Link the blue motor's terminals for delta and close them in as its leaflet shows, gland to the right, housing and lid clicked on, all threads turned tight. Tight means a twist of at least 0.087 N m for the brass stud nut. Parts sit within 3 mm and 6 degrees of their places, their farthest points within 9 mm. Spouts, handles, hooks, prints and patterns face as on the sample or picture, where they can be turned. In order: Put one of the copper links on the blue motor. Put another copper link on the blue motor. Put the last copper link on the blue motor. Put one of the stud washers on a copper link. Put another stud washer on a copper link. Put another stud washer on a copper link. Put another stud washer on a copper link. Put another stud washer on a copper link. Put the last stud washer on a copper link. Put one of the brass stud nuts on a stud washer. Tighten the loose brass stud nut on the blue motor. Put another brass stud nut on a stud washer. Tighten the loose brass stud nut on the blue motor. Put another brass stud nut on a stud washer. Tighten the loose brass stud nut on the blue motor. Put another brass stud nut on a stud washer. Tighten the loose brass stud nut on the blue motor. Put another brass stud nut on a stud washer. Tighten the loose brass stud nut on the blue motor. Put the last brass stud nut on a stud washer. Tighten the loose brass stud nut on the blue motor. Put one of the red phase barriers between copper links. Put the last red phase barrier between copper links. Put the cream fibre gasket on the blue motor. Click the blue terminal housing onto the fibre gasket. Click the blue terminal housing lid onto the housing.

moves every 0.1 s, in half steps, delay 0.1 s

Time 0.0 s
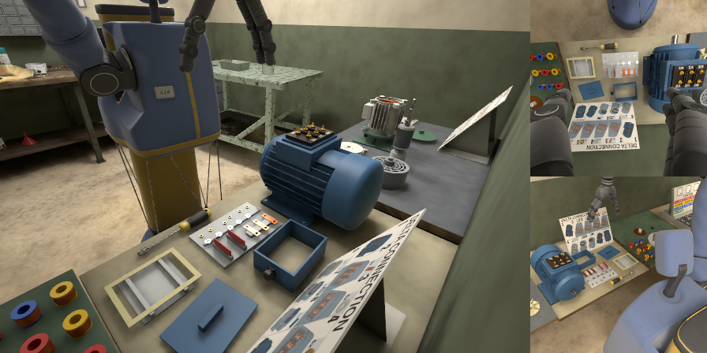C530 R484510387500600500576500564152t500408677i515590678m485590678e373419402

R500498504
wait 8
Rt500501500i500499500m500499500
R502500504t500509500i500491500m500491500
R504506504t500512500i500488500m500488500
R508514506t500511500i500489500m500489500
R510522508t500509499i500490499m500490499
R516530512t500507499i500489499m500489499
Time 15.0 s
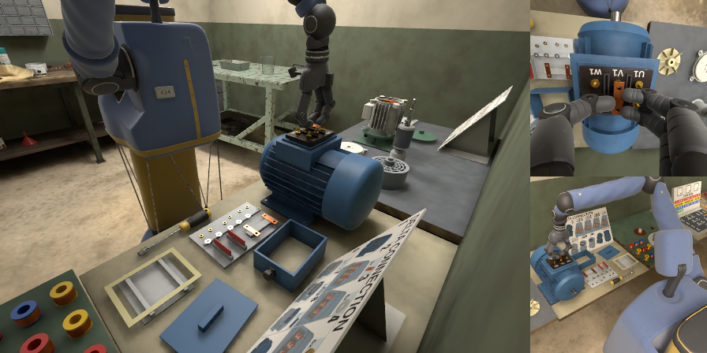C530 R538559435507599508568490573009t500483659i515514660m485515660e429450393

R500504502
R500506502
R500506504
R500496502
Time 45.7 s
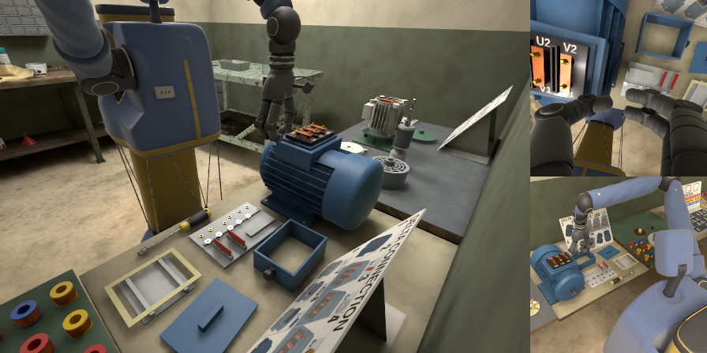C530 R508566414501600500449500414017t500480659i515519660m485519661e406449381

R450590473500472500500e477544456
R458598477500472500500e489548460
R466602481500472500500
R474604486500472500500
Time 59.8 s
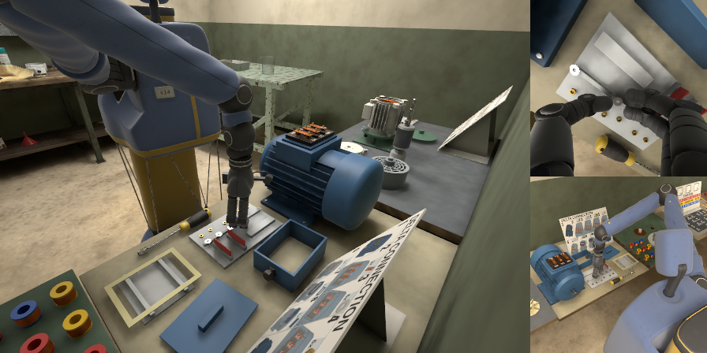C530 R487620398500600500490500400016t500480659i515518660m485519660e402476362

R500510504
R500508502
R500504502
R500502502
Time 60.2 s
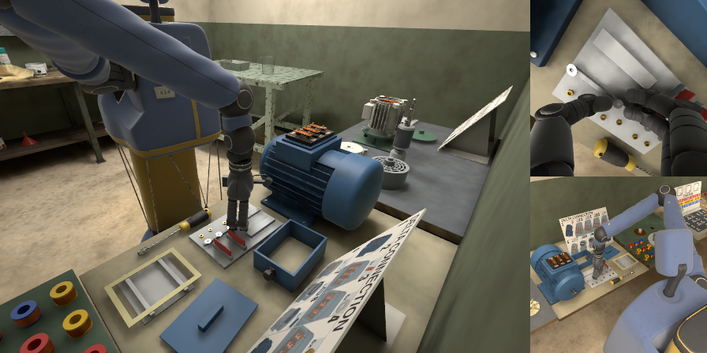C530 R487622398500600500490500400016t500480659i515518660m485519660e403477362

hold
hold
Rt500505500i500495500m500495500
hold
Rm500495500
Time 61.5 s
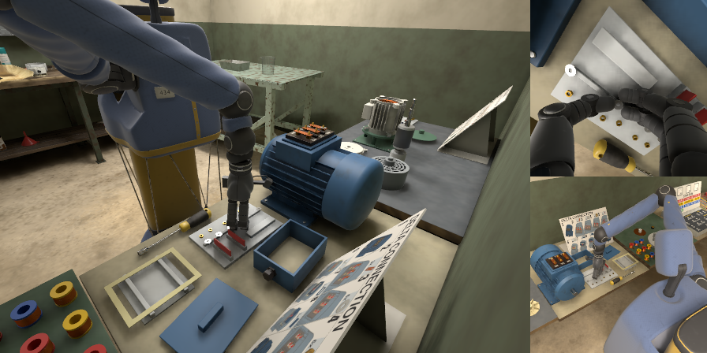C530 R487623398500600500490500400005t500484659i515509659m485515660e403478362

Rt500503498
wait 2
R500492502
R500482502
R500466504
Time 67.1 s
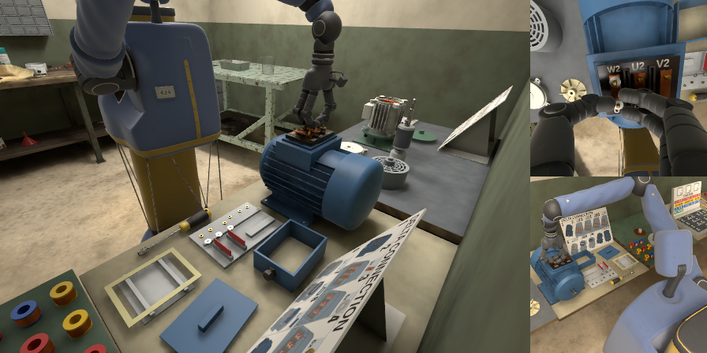C530 R541562444500600500420500440005t500484659i515509659m485515661e441451403

R500498504
hold
hold
hold
Rt500502499m500496498
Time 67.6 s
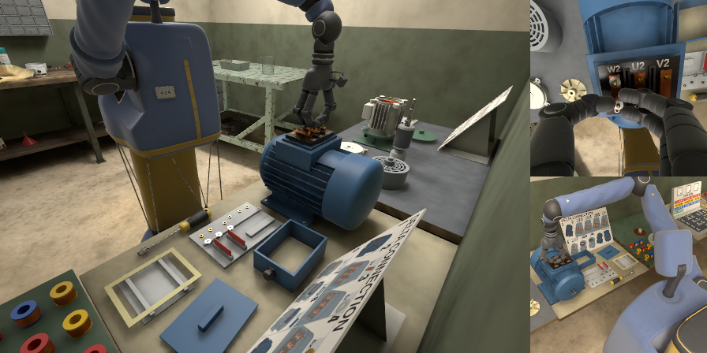C530 R541562444500600500420500440005t500484659i515509659m485515661e441451403

Rt500501500m500499500
Rt500499500i500501500m500501500
Rt500497500i500503500m500503500
Rt500496500i500504500m500504500
Rt500495500i500509501m500504500
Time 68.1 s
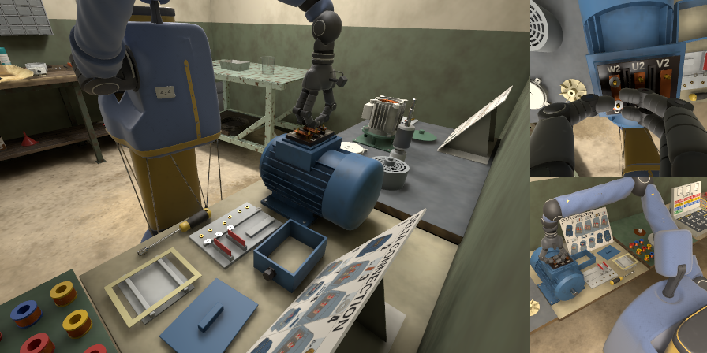C530 R541562444500600500420500440008t500483659i515510659m485516661e441451403

hold
Rt500497500
Rt500500499
Rt500501500
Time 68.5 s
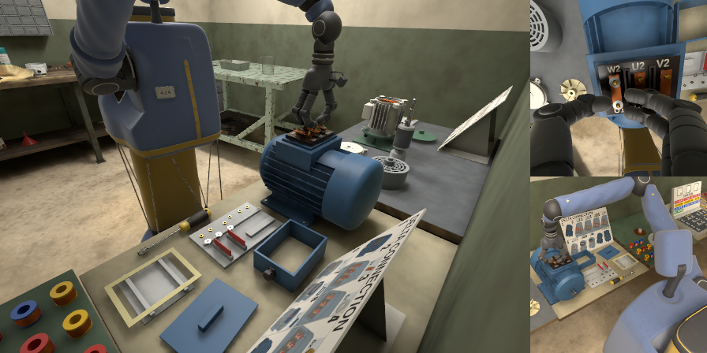C530 R541562444500600500420500440017t500479659i515518660m485519661e441451403

Rt500501500i500501500
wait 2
R500490502
R500480502
R496468498
R488460492500502502500m500499499
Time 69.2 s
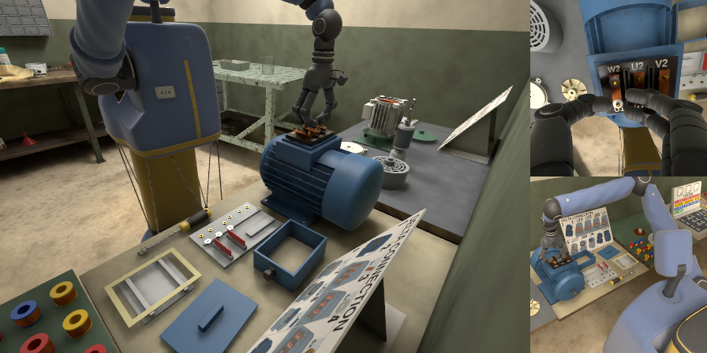C530 R541560444500600499420500440017t500479659i515519660m485519661e440449404

R468460478500514502500t500502499i500498499m500497499e464476491
R449468463500530500500t500501500i500499500m500499500e442466483
R431482445500550500500t500502499i500498499m500498499e427480459
R419496435500566500500t500503499i500498499m500498499e425506435
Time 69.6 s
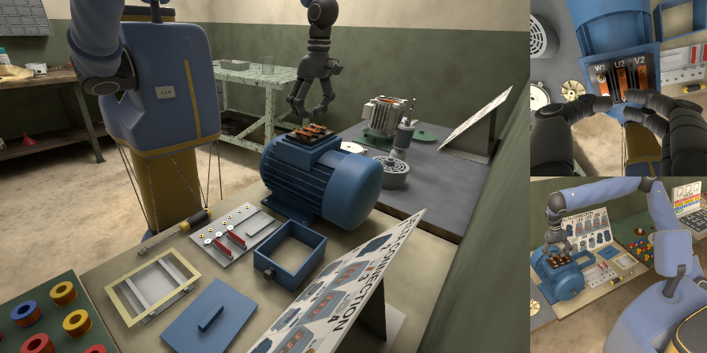C530 R535553439500600500414500449015t500480658i515518660m485518660e432444402

R415510433500572500500t500501500i500500501m500499500e423508437
R417520435500574502500t500500501i500500501m500500501e423500449
R419528439500574502500m500501501e429512447
R419534441498574502500
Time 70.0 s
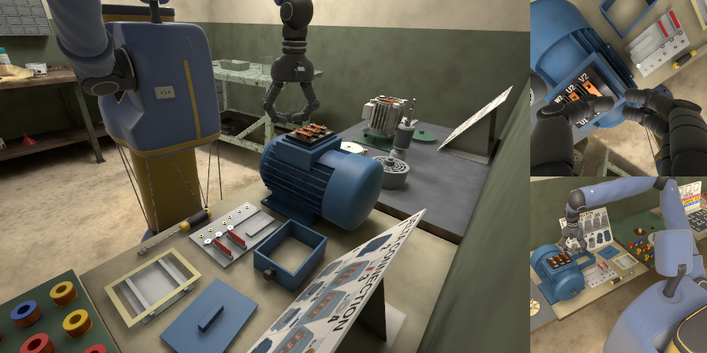C530 R517555425501600500400501499013t500482658i515518660m485517660e415444389

R421544439498572502500
R427552441500572502500
R431560445500572502500e443554441
R433566449498574502500e445554445
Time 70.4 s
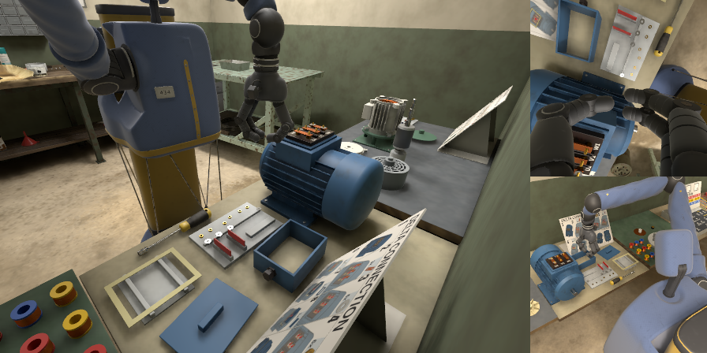C530 R500565411500600500414500551013t500482659i515517660m485517660e400453375

R437570455498572502500e451558449
R443578459498572500500e457562451
R449586463498572500500e465566455
R456592469500574502500e473570456
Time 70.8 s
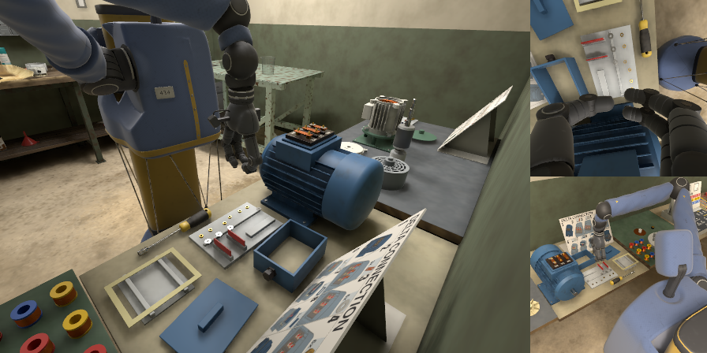C530 R485583399500600500459500591013t500482659i515517660m485517660e387468362

R466596475500572502500
R472596480498570500500
R480590488498558500500
R488578494498542500500e504558478
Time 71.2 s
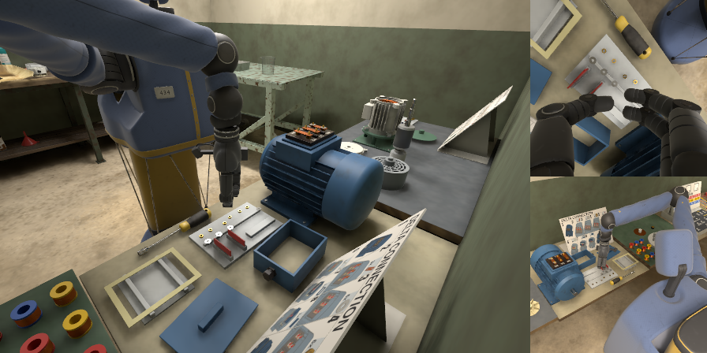C530 R479602394500600500505500600013t500482659i515517660m485517660e384480356

R494562498498522500500e508540486
R498546500e506530490
R500530502
R500516502
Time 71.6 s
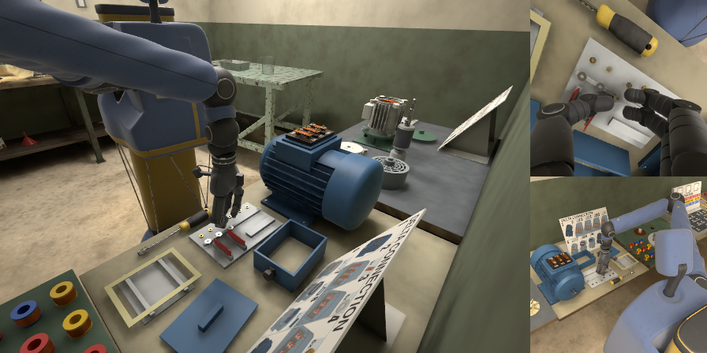C530 R477616393499600500525500597013t500482659i515517660m485517660e386489353

R500506502
hold
hold
hold
R500508502500506500500
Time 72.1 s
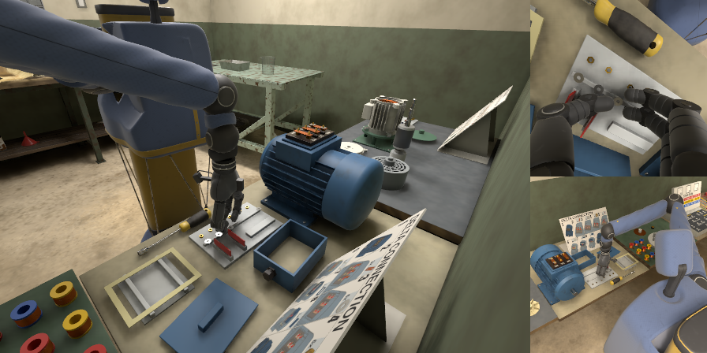C530 R477619392500600500524501597013t500482659i515517660m485517660e387491352

R502516502500510500500
R502516502
R500508502
R500504504
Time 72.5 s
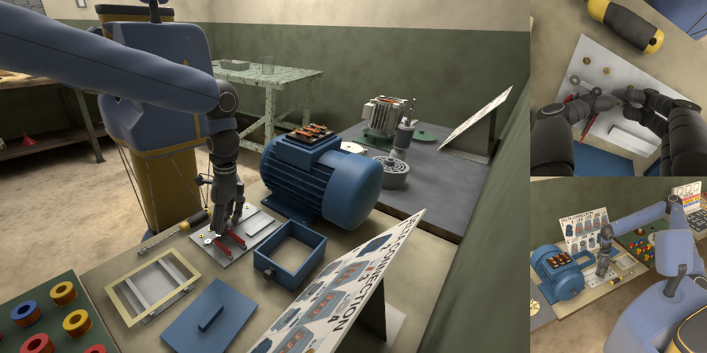C530 R477622392499600500529500596013t500482659i515517660m485517660e388493352

R500502504
R500500502
R500500502500502500500
Rt500499500
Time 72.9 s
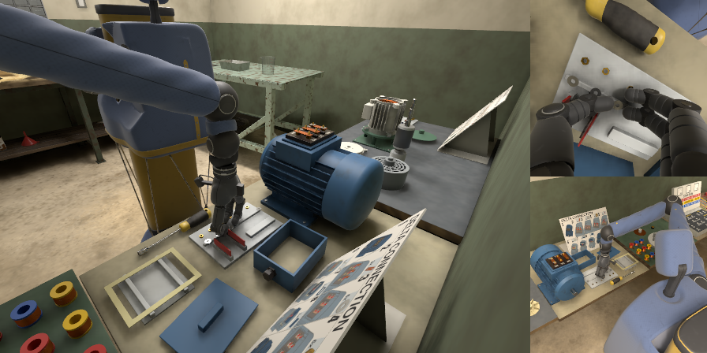C530 R477623393500600500529500596013t500482659i515517660m485517660e388494351

hold
Rt500504500i500496500m500496500
Rt500505500i500495500m500495500
Ri500495500
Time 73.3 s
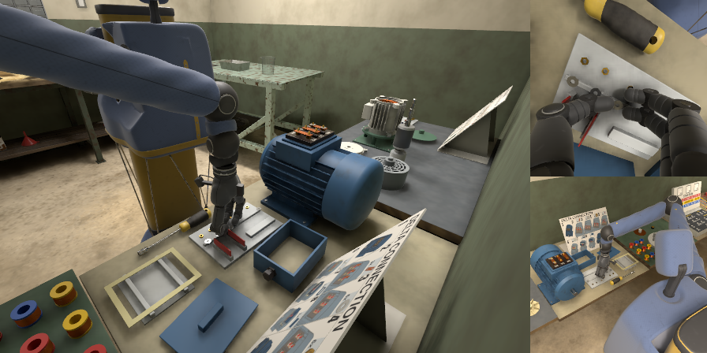C530 R477623393500600500530500596010t500483658i515516660m485516660e388494351

Rt500499500i500495500m500500501
Ri500495500
R500500502i500495500
Rt500502499i500500499m500498499
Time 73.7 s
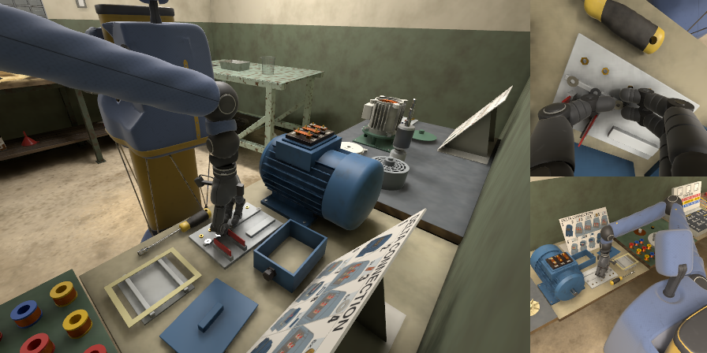C530 R477623393500600500530500596006t500483659i515510660m485515660e388494351

Rt500504499i500499499m500497499
Ri500500499
hold
hold
R500492502
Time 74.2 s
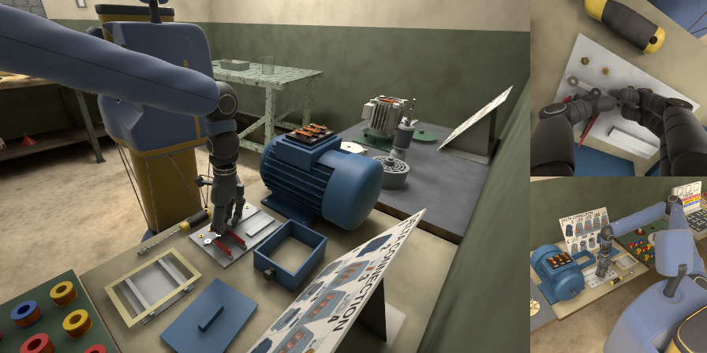C530 R477623392500600500530500596005t500484659i515509659m485515660e388494351

R500482502
R500466502t500503498i500499499m500495498
R502450504
R504432506500504500500
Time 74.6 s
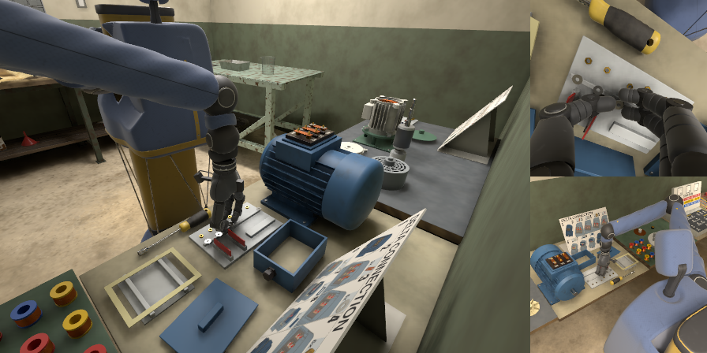C530 R477618392500600500530500596005t500485659i515508659m485515661e387492352

R508420508500510500500e486456512
R516406512500516500500e496446520
R526396520500520500500e504444524
R536394525500524502500e516446526
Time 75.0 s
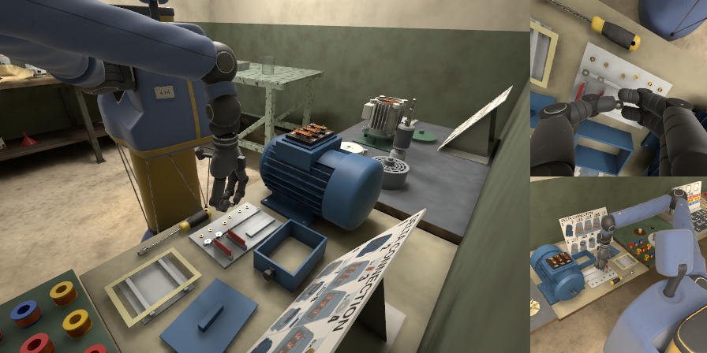C530 R480600394500600500538500593004t500485659i515508659m485515661e384483355

R544398531500524502500e528444532
R553406537500522500500e539416551
R559412541500522500500e543392571
R567418547500522500500e551414567
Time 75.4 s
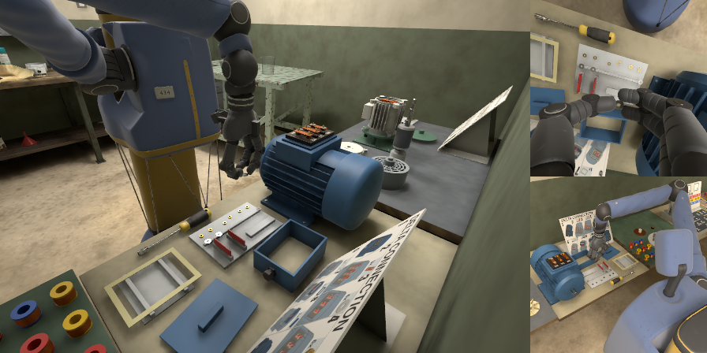C530 R491577402500600500555500584004t500485659i515508659m485515661e392461367

R573426551500524500500e559452553
R577438551500524500500e567474543
R581446555500522500500e571480543
R583454559500522500500e575468559
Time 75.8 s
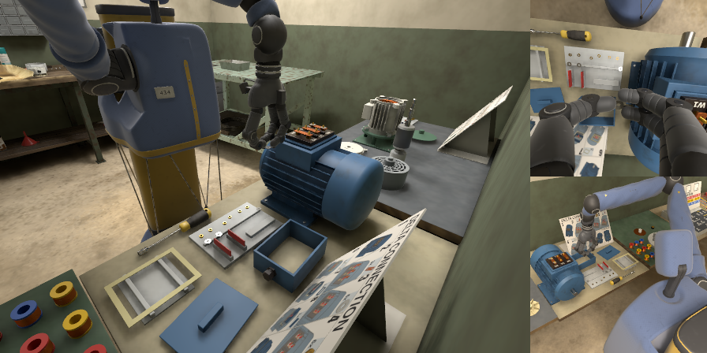C530 R505565411500600500567500574004t500485659i515508659m485515661e403453376

R587458563500522500500e575460571
R589464565498522498500e577476565
R589474563498522498500e579498555
R581486555500518498500e575510545
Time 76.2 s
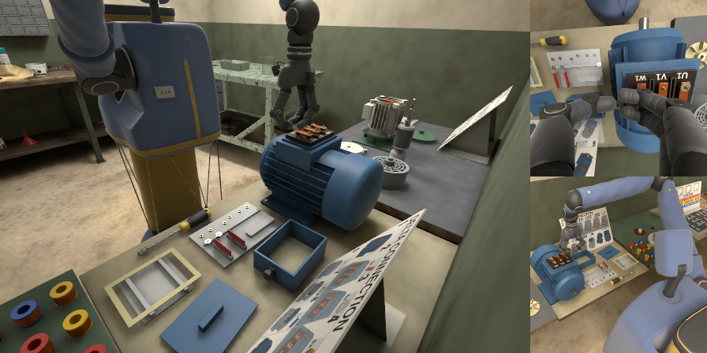C530 R526556426499600499580501560004t500485659i515508659m485515661e424446393

R569494547500514498500e565512537
R553504537e552514527
R538510529e540516519
R520514518e524514508
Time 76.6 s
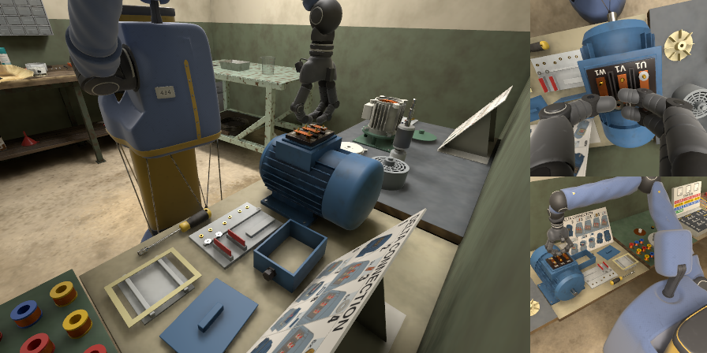C530 R539557433500600499583501555004t500485659i515508659m485515661e435448401

R506512508
hold
R500502502
hold
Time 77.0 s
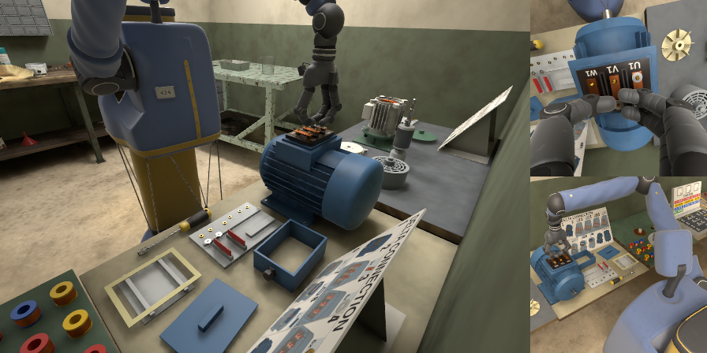C530 R539559434500600500583500555004t500485659i515508659m485515661e436449401

hold
R500500502
R498504502
R498504502
R500502502
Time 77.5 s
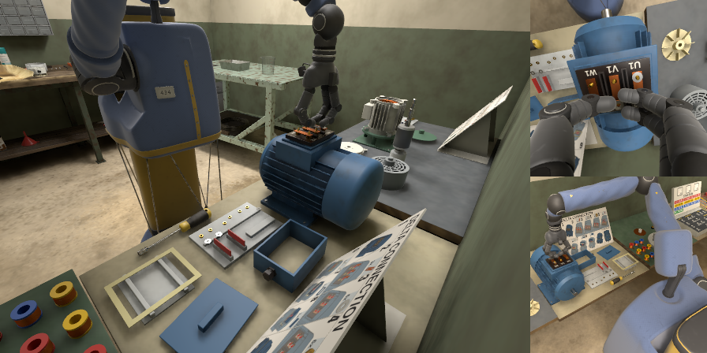C530 R539560434500600500583500555004t500485659i515508659m485515661e437449400

R500500502
Rt500502499m500494496
hold
hold
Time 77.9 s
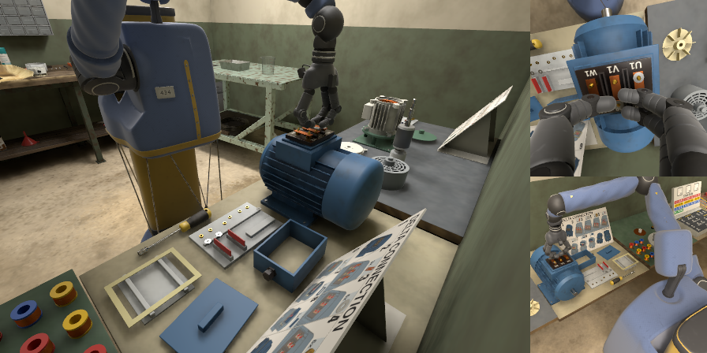C530 R539560434500600500583500555004t500485659i515508659m485515661e437450400

R500500502
R500504502
R500506504
R500498502t500504498m500495498
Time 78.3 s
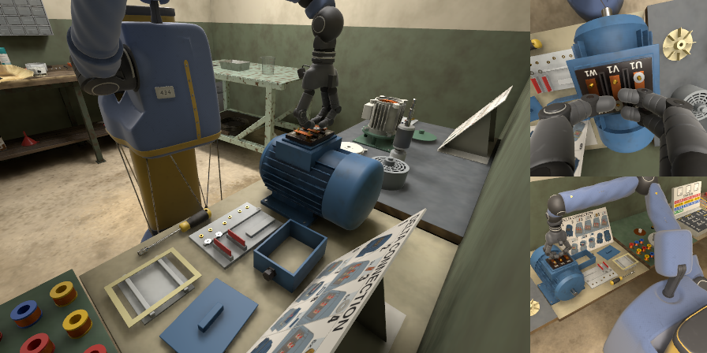C530 R539561434500600500583500555005t500484659i515508659m485514660e437450400

Rm500498500
hold
R500496504
Rm500497499
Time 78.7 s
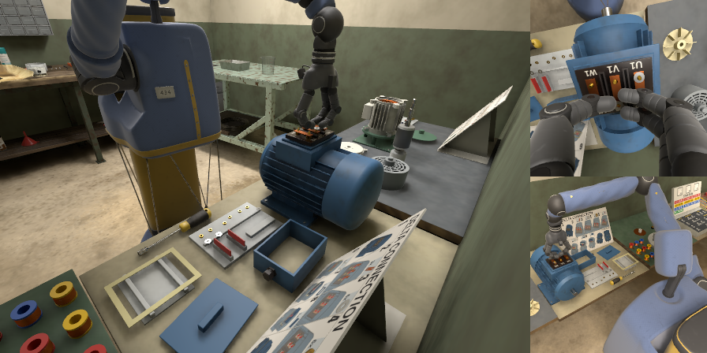C530 R539561434500600500583500555003t500485659i515508659m485514660e437450400

R500498504
hold
R500496502
R500492502
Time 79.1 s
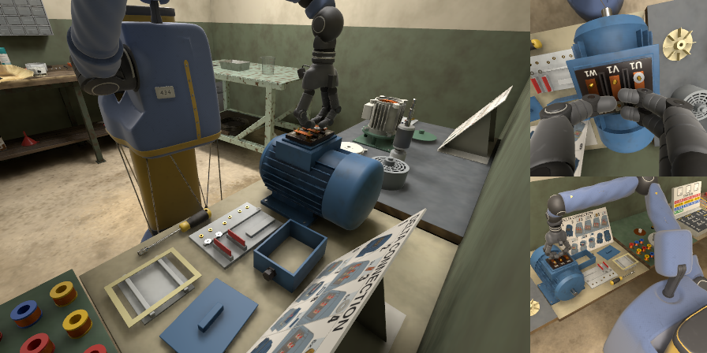C530 R539561434500600500583500555003t500485659i515508659m485514660e437450400

R500490504
R500490504
hold
hold
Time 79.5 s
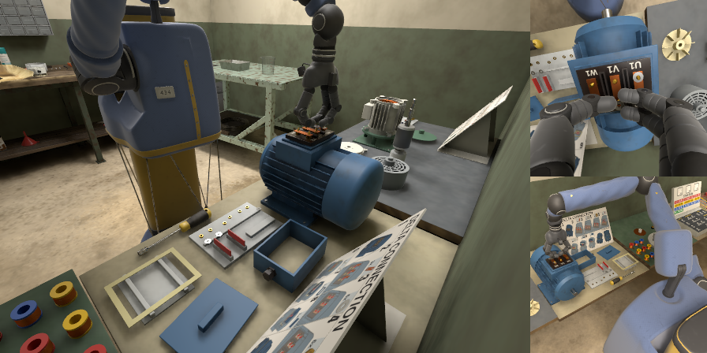C530 R539559434500600500583500555003t500485659i515508659m485514660e436449400

R500500502
hold
hold
hold
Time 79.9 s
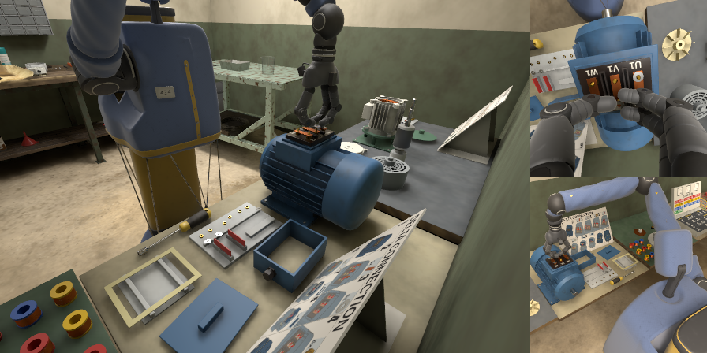C530 R539559434500600500583500555003t500485659i515508659m485514660e436449400

hold
R500502504
R500504504502500502500
R500504504
R500502502t500502499m500496498
hold
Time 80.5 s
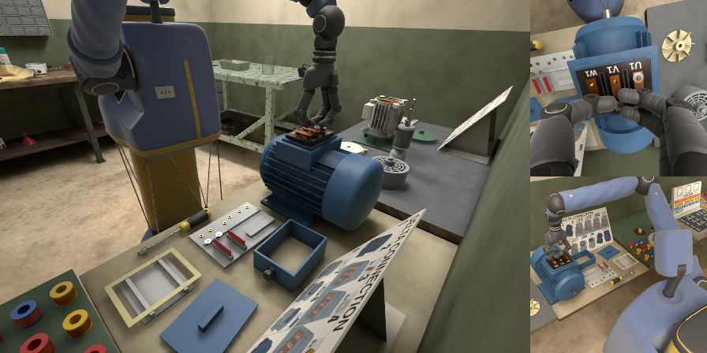C530 R539560434499600501583500555003t500485659i515508659m485514660e437450399

hold
hold
hold
R498498504
R498498504498500498500
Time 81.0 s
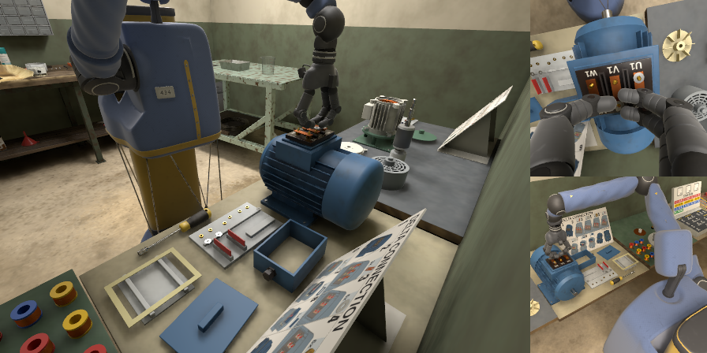C530 R539560434499600501583500555003t500485659i515508659m485514660e437450399

hold
hold
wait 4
R502500502
R502502502
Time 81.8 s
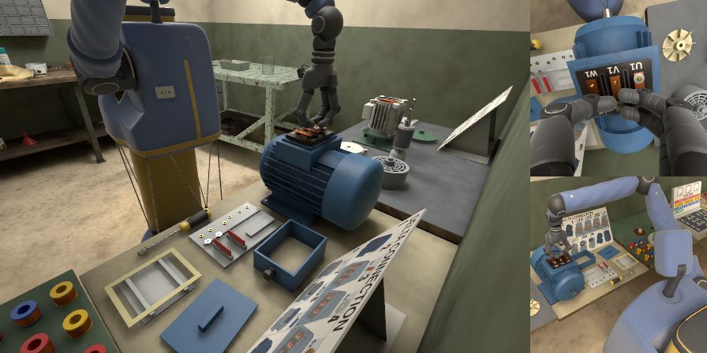C530 R539560434500600500583500555003t500485659i515508659m485514660e436450399

R500506502500500502500
R500506502
R500506504
R500506504
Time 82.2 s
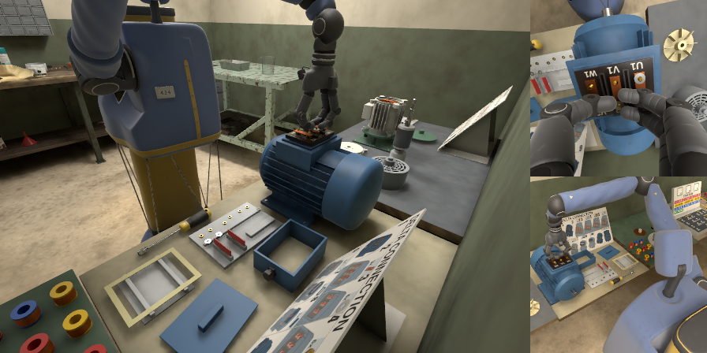C530 R539562434499600500583500555003t500485659i515508659m485514660e437451399

hold
R500502502
R500498502
hold
